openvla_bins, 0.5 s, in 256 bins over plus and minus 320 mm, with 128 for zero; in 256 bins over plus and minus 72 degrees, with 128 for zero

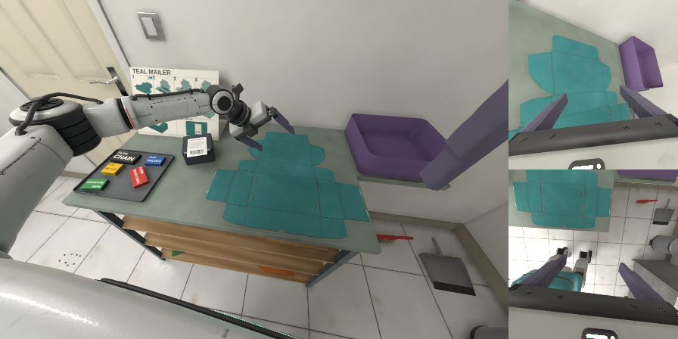R 260 18 168, 0 68 73, 97 18 -16, 128. L 74 -111 620, 63 26 73, 76 -35 -54, 128. Base. Head 14 47. Camera 513, 0 -68 -73

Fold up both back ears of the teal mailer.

128 128 128 128 128 128 255 97 130 127 122 105 157 255 128 128 128 128 128
